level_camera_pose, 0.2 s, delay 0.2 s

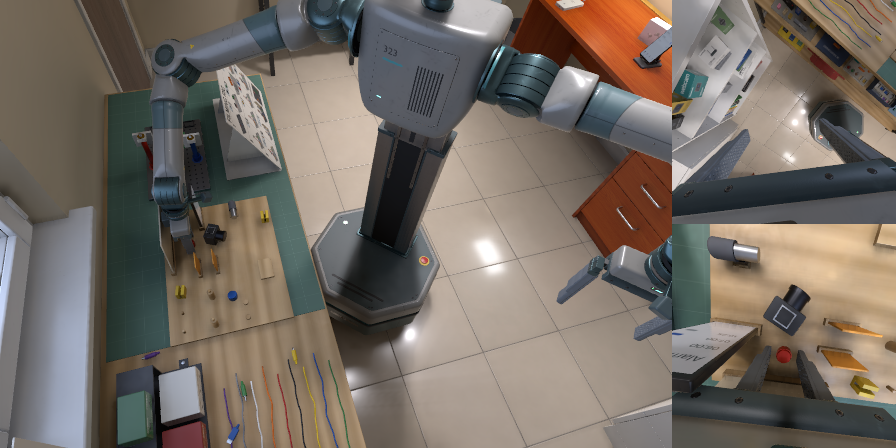R -391 1141 655, -4 100 -1, 27 0 -96, 47. L 519 710 280, 0 100 0, -87 0 48, 128. Base. Camera 1928, 4 84 54, 100 -5 0
R402785414496600499527500404047 L630677320500600500413500548128 B500500500

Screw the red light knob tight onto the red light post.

R402786414496600499527500404007
